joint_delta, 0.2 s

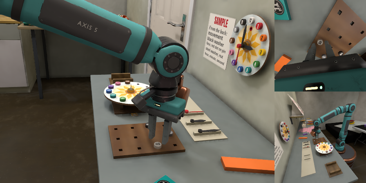R joints 4 -10 122 0 67 -43, 529 -33 37, 0 0 -100, -62 78 0, 30. Base. Camera 288 -531 414, 30 86 -41, 95 -31 5

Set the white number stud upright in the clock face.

R500504507500490500500
